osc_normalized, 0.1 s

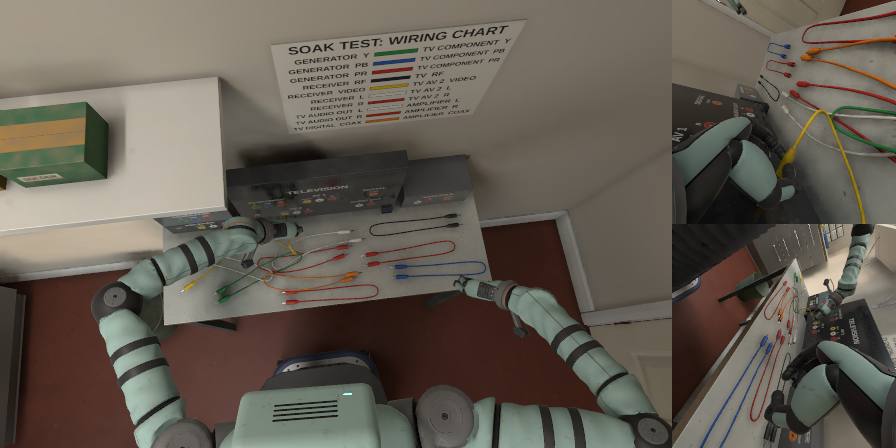R 349 -402 125, 39 -12 -91, 29 96 0, 8, tips 14 25 91, 15 54 92, 5 37 62. L 557 38 63, 37 -1 -93, 2 100 0, 2, tips 15 -28 90, 15 -48 92, 6 -37 53. Base. Camera 224 -50 1218, 28 -4 -96, -12 -99 0

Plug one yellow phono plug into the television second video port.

[0.000, 0.000, 0.000, 0.000, 0.000, 0.000, 0.80, 0.000, 0.000, 0.000, 0.000, 0.000, 0.000, 0.000, 0.000, 0.000, 0.006, -0.001, -0.004, 0.000, 0.000, 0.000, 1.00, 0.000, 0.000, 0.000, 0.003, 0.009, -0.003, 0.000, 0.000, 0.000, 0.000, 0.000, 0.000]
